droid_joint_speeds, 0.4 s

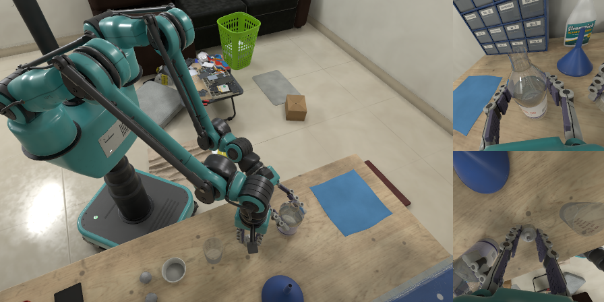R joints 2 62 132 0 89 -97, 693 -203 881, 1 0 -100, -100 -9 -1, 31. L joints -18 71 154 21 24 157, 793 -103 908, 82 -42 -39, -45 -89 0, 66. Torso joints 244. Camera 746 -529 1679, -23 59 -77, 93 36 0

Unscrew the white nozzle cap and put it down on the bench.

[0.00, 0.13, 0.08, 0.00, 0.00, 0.00, 0.81, 0.00, 0.00, 0.00, 0.00, 0.00, 0.00, 0.48, 0.000]
